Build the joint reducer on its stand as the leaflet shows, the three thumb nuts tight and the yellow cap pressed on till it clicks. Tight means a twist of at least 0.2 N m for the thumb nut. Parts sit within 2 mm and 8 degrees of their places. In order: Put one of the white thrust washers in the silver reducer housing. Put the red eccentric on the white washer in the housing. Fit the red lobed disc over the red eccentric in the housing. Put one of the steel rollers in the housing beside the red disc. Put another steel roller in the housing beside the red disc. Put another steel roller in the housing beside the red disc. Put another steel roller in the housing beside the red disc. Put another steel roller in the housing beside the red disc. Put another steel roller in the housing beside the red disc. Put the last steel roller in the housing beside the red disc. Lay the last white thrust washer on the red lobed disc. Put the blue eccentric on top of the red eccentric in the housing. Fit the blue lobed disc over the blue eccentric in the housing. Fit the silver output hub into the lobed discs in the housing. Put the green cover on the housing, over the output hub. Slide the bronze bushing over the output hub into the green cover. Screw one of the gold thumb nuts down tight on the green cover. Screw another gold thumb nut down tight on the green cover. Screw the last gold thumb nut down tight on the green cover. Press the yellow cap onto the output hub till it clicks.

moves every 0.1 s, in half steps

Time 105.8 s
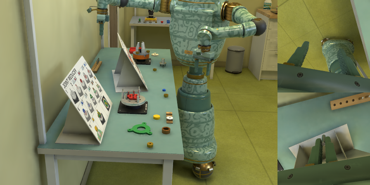C522 R446611760494600501506500600009e476566828 L593648681500600500428500570066e664583689

B517511500
B519512500
B521513500
B522513500
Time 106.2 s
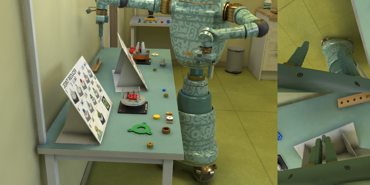C522 R446611751494600501506500600009e475566818 L593649671500600500428500570066e664583680

B523514500
B524515500
B525516501
B526516501
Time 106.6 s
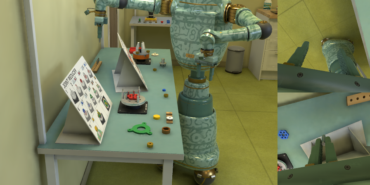C522 R445611738494600501506500600009e475566806 L592649659500600500428500569066e663583668

B527517500
B528517500
B528517500
B528517500
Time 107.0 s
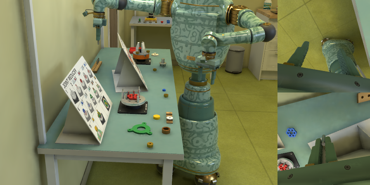C522 R444611724494600501506500600009e474566793 L591649645500600500428500569066e663583654

B527517500
B527517500
B527517500
B527517500
